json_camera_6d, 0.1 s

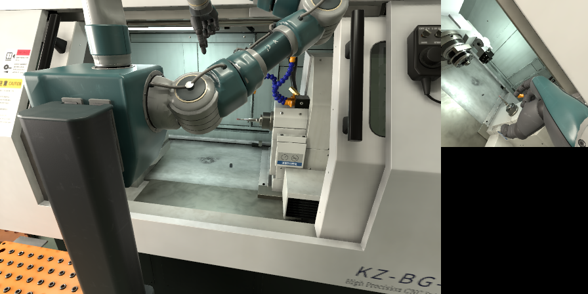R -50 -324 787, 17 81 56, 3 -57 82, 44, tips 15 6 124, 16 85 125, 6 44 74, -10 40 66, -21 39 60. Camera 1480, 0 -91 -42
{"arm": {"position": [-0.050, -0.324, 0.787], "rotation": [-0.985, 0.120, 0.120, 0.030, -0.571, 0.821], "gripper": 0.044, "thumb": [0.015, 0.006, 0.124], "index": [0.016, 0.085, 0.125], "middle": [0.006, 0.044, 0.074], "ring": [-0.010, 0.040, 0.066], "little": [-0.021, 0.039, 0.060]}}

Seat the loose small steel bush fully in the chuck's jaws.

{"arm": {"position": [-0.066, -0.308, 0.840], "rotation": [-0.968, 0.232, 0.100, -0.077, -0.646, 0.759], "gripper": 0.027, "thumb": [0.015, 0.019, 0.124], "index": [0.016, 0.073, 0.125], "middle": [0.006, 0.044, 0.074], "ring": [-0.010, 0.041, 0.066], "little": [-0.021, 0.039, 0.060]}}
